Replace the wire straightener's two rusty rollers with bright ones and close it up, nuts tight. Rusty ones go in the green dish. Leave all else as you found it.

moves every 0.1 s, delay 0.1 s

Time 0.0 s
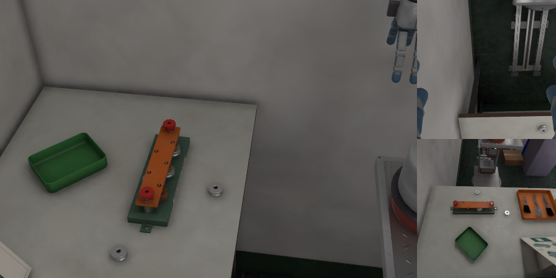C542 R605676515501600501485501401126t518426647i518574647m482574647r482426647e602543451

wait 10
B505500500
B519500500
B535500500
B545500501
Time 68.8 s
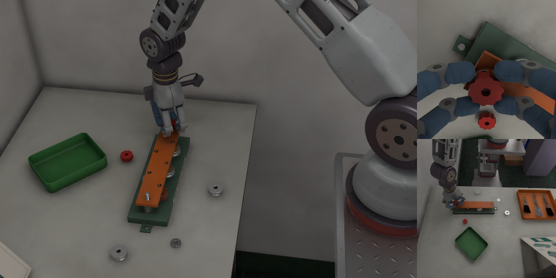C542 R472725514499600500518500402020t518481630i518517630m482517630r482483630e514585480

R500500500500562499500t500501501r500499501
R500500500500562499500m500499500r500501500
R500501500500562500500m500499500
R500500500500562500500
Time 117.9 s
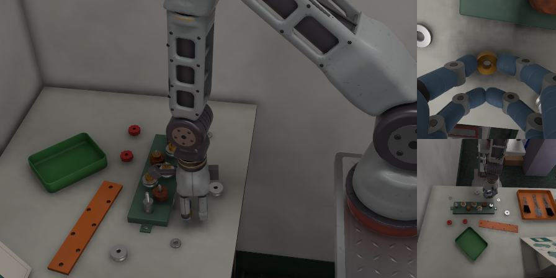C542 R489737455500600500497500600016t519485646i518517647m482505643r482493643e501581451

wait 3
Rt500508497i500488496m500496498r500505498
R500500500t500503499i500496499m500498499r500502499
Rt500499500i500501500m500501500r500499500
R500499500
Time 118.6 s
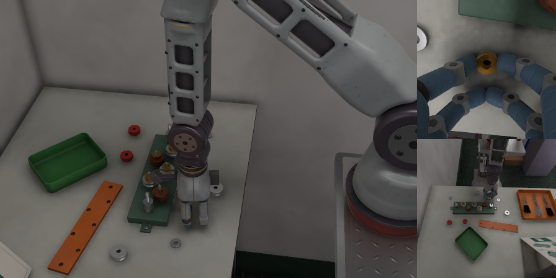C542 R489739455500600500497500600018t519484647i518518646m482505644r482492644e500582451

R500494500t500499500i500501500m500501500r500499500
R500487501i500501500m500501500r500499500
R496477504500501500500t500497500i500503500m500503500r500497500
R489470508500502500500t500494500i500506500m500510501r500491501
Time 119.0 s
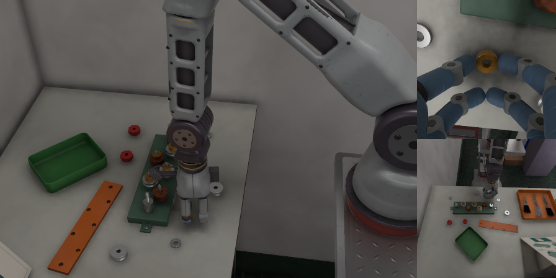C542 R488733455500600500498500600022t519482647i518520647m482507644r482490644e504578450

R480469515500502500500t500491500i500509500m500517502r500486502
R473473520500502500500m500517502r500486502
R473482522500502500500i500504500m500512502r500490502
R476490519500502500500t500498500i500501500r500494501
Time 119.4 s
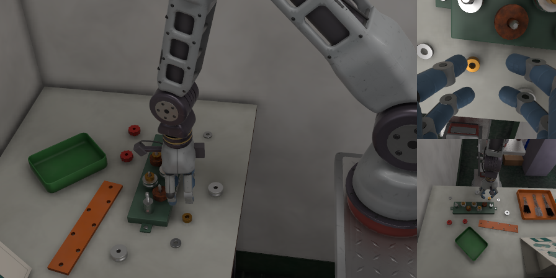C542 R479722463500600500501500600039t519473647i518528647m482524646r482476646e510571451

R482497514500502500500m500503501
R488500509r500498500
R494501505
hold
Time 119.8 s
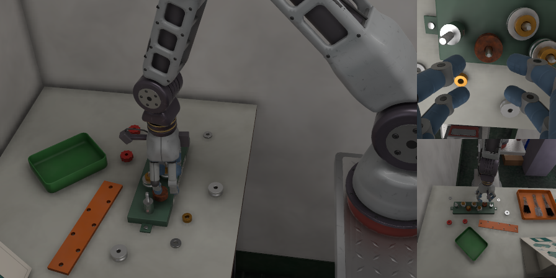C542 R473722467500600500503500600040t519472647i518528647m482527647r482473646e509573453

hold
hold
R500503500
R500506499
R500511499
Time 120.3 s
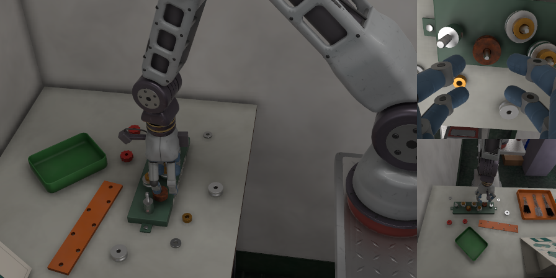C542 R473723467500600500503500600040t519472647i518528647m482527647r482473646e508574453

R500515500
R500518501
R500517500
R500514500
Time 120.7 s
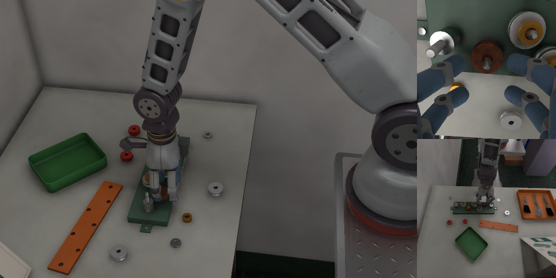C542 R473730467500600500503500600040t519472647i518528647m482527647r482473646e504579454

R500510500
R500506500
hold
hold
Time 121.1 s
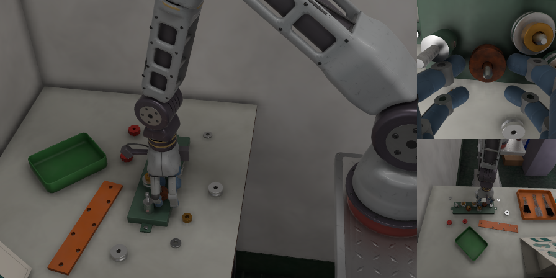C542 R473732467500600500503500600040t519472647i518528647m482527647r482473646e503581455

hold
Rt500504500i500496500m500496500r500503500
Rt500505500i500495500m500495500r500505500
Rt500505500i500495500m500495500
Rt500505500i500495500m500495500r500505500
Rt500501500i500499500m500499500r500502500
